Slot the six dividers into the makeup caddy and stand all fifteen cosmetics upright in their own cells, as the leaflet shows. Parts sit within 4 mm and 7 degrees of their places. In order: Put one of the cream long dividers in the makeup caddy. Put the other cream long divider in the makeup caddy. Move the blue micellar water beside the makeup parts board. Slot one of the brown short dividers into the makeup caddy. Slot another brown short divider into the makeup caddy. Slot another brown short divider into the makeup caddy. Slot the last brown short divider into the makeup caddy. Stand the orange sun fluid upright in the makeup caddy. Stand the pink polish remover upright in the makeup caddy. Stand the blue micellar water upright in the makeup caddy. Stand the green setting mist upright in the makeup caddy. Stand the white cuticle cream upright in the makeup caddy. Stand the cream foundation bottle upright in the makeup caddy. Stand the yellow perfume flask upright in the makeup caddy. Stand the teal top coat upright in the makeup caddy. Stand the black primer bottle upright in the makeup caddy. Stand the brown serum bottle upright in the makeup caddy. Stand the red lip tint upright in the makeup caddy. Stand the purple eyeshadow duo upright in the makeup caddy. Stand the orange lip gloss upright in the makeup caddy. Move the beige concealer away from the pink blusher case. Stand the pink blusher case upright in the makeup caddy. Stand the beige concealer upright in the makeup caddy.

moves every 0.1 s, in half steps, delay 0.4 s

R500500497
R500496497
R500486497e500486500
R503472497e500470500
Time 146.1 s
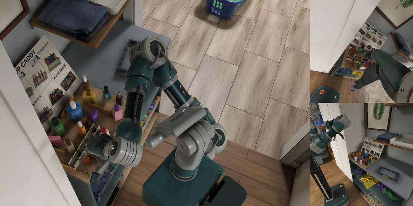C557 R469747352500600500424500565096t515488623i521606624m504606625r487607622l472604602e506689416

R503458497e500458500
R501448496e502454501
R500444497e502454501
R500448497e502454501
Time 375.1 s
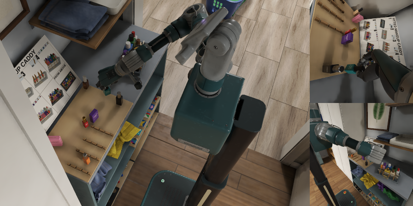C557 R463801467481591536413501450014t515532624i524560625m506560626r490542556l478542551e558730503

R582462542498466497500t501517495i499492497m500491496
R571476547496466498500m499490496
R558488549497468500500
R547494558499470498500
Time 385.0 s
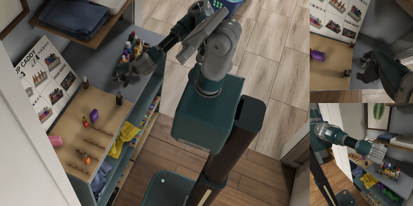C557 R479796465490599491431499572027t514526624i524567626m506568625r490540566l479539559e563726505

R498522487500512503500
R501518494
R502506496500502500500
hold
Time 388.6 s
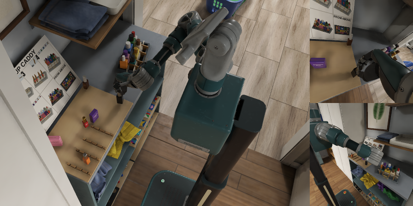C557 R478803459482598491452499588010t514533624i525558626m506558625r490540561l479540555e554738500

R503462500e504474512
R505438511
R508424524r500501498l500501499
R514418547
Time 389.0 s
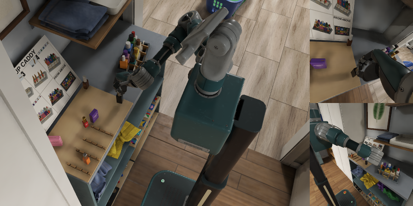C557 R478801459482598491452499588010t515533625i524558626m506558625r490540559l479540553e554737501

R521422566
R525436586i498490497r499502499
R528452596501500502500
R528466603
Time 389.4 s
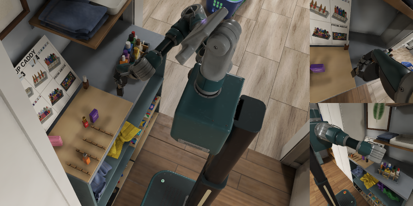C557 R479787465482598491452499588010t515533624i524558626m506558625r490541556l478541551e559728504

R529478605500502503500
R529486608t503514496
R530492609t503515495i497489496m499495498
R530496609501500502500t503517495m499494498
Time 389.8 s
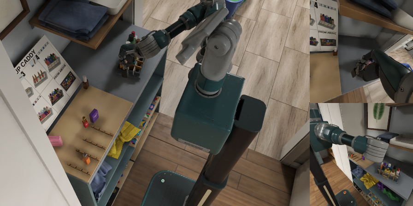C557 R484777482481598491452499588010t515533624i524558626m506558625r490543556l478542551e573716506

R531498608t503518494i497488495
R531498608501502502500i498487495
R531496608
R530496609501502502500
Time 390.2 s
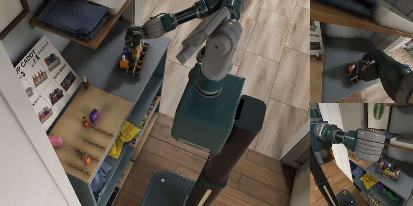C557 R490775505480598491453499588010t515533624i524558626m506558625r490543556l478542551e588705504

R529500608
R531514604502502503500
R528530593
R518556559
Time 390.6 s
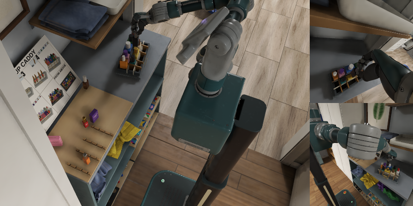C557 R496774528480597491453499588009t515533624i525557626m506557625r490543556l478542551e595700501

R508572524
R503568500500500500500
R501548494
R501524494t505517495i496487495
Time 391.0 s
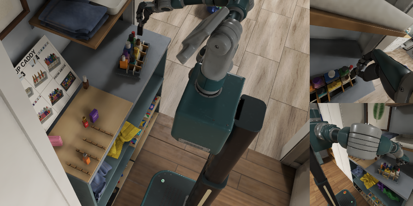C557 R502779550478597491454498589009t515534624i525557626m506557625r490543556l478542551e595700501

hold
hold
hold
hold
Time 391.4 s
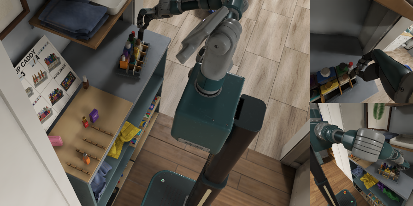C557 R502791551478597491454498589009t515534624i525557626m506557625r490543556l478542551e590704503

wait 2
R498502494502498496500
R494506492505498494500t504518494i496486494m500496498
R495506494505498494500
hold
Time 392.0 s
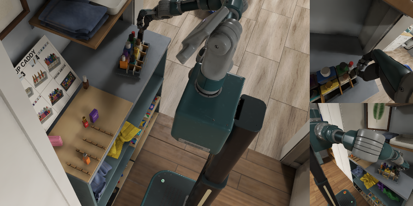C557 R502792551478597491454498589009t515533625i525558626m505557625r490543556l478542551e590705503

hold
hold
hold
hold
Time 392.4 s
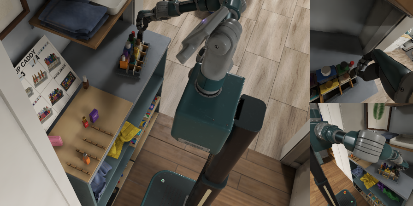C557 R501793551482598493453497588009t515533625i524558626m505557625r490543556l478542551e589706503

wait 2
R499500496500496500500
R498500494502492499500
R499504496
R502508496
R502510496t503517494i497485494m501497499
R502512496
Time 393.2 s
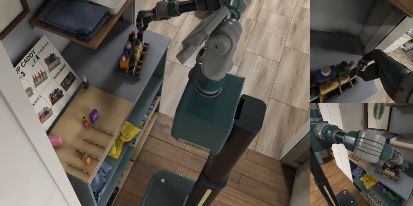C557 R501793551482598493452497588009t515533625i524558626m505557625r490543556l478542551e589706504

R502512496
R502512496
R501510494
R500508493
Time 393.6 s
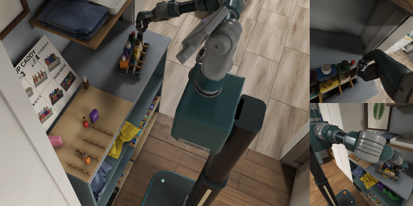C557 R501795551483598493449497586009t515533625i524558626m506557625r490543556l478542551e588707504

R500506493
R500504493
R501508494
R501514494
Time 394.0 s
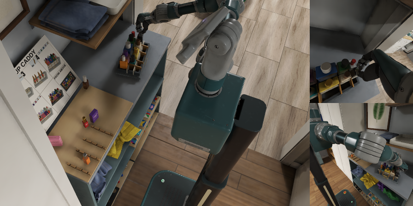C557 R501798551483598493449497586009t515533624i525557626m506557625r490543556l478542551e587708504

R502522499
R502528499
R500524497
R502514496
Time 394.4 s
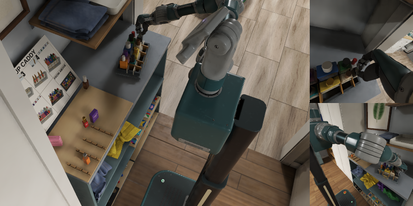C557 R501799550483598493449497586009t515533624i525557626m506558625r490543556l478542551e587709504

R503504498
R502504496t505517494
hold
hold
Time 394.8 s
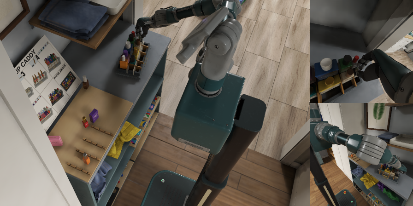C557 R501805550483598493449497586009t515533624i525557626m506558625r490543556l478542551e585711504

R502502496t503513496i497489496m500498499
Rt501504499i499496499m500499500
R502500496t500499500i500501500m500501500
R502496496t500499500i500501500m500502500
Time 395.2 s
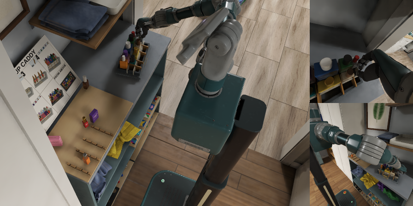C557 R501805550483598494450497586009t516533624i525557626m507557625r490543556l478542551e584711504

R502482496t500498500i500502500m500503500
R500462493t500498500i500502500m500503500
R490440480502500496500t500495500i500507499m500506500r500499501l500499501
R478432459504498492500t500494500i499508499m500507500r500499502l501498503
R467438435508498484500t500497500r500498506l501498505
R464450413512496479500i499503500r500499504
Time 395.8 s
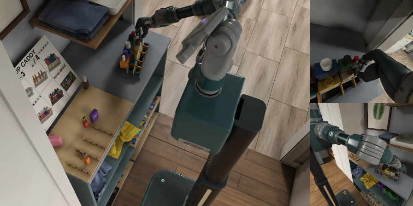C557 R501803550483598493449497586014t515531625i526560626m507560625r490543556l478542551e585711504

R463468398512496476500r500497504
R466480391514496475500i499500500r500498503l500500502
R466490389516496474500r500499503
R466498389517494473500l500500502
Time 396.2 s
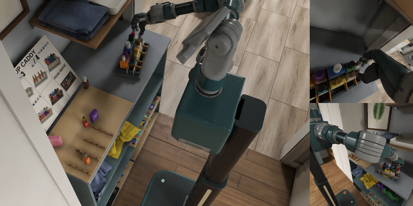C557 R496790541491600498449497586027t515526625i525567625m507567625r490541560l479539555e587707504

R462504389516496471500r500500502e410558506
R457510393516496471500r500500502l500500502
R448514397517496473500
R438520401519496471500r500501501
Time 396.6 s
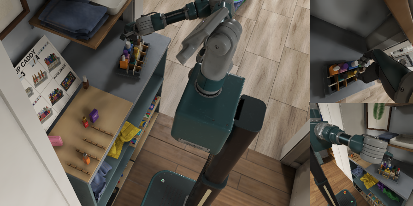C557 R490787520508599508446497584027t515526625i524568625m507567625r490539564l478539557e580713505

R425522414519496471500
R414522426517494473500e358548447
R406522442517494473500l501500500e364532438
R400522454518496474500e368522428
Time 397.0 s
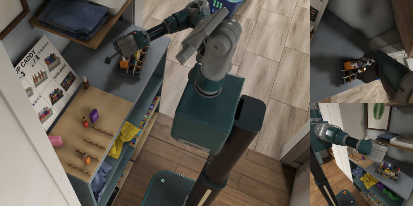C557 R481789499527594521443498582026t515526625i524568625m507567625r490539566l478539559e559726505

R395522465518496477500e377514419
R394520473516496478500e387506412
R403518482516496481500e401502411
R415518488514496485500e417500412
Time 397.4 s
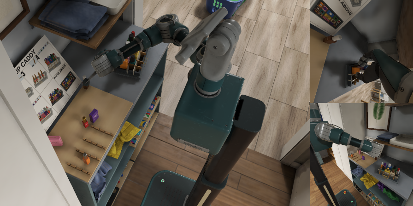C557 R463793485544583533440500580026t515526625i524568625m507567625r490540566l479539559e530737494

R438518493510496490500
R460516497505496494500
R484512499503498498500
hold
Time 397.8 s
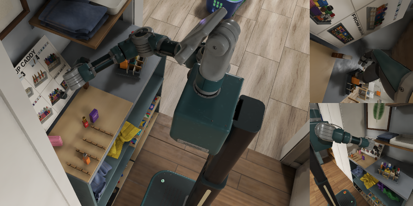C557 R442797481556571544438500579026t515526625i524568625m507567625r490540566l479539559e505739476

hold
hold
hold
R500498497
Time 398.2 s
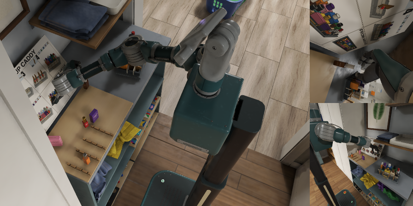C557 R434800480559566547437500578026t515526625i524568625m507567625r490540566l479539559e496739464

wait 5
R503508500500502500500
R504520502500506500500
R504534499
R502538496
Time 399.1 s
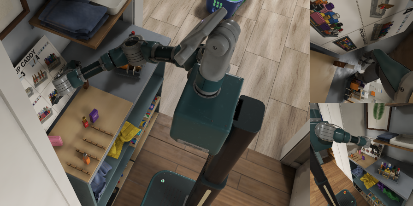C557 R434800481558567547437500578026t515526625i524568625m507567625r490540566l479539559e497739464

R503530498
R502516499500500500500
R502506499
hold
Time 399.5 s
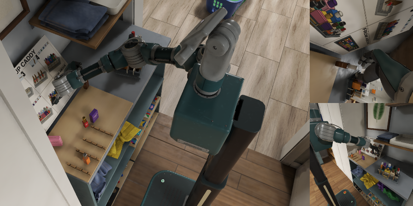C557 R435804481559567545439500579026t515526625i524568625m507567625r490540566l479539559e496741462

hold
hold
Rt500506500i500496500m500495500
hold
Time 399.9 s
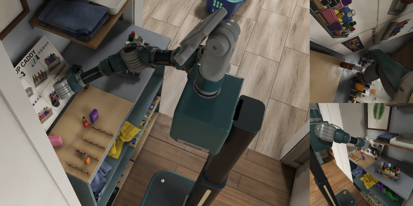C557 R435808481560566545439500579026t515526625i524568625m507567625r490540566l479539559e496743459

Ri500496500m500495500
Rt500505500i500495500m500495500
Rt500505500m500495500
Ri500495500m500495500
Rt500500499i500497500m500497500
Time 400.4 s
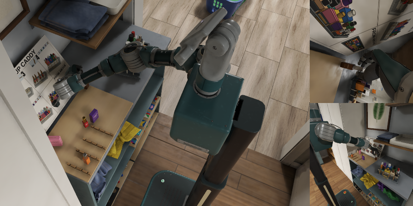C557 R435808481560566545439500579018t515531625i524564625m507563625r490540566l479539559e496743459

Rt500507497i499497499m500497498r500500499
Rt501515495i499495498m499495497r500500497l500500498
Rt502520493i499493497m499493496
R502496496t502518494r500500497l501500497
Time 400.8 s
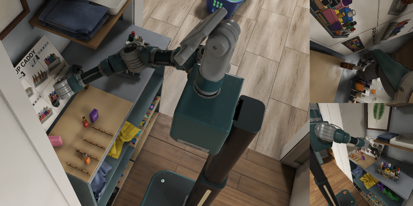C557 R435808481560566545439500579011t515533625i524560626m507559626r490540566l479539559e496743459

Rt502516495r500500497
R502492499i498491497l501501498
R502486499r500500497l500500498
R502480496
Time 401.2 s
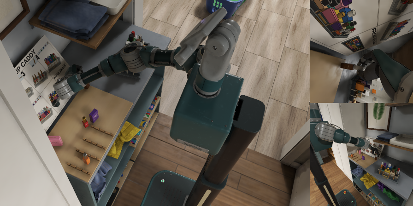C557 R435808481560566545439500579008t515536624i524560625m506558625r490540564l479539558e496743459

R502476496r500501497l500500498
R500480497
Rr500501498l500501498
hold
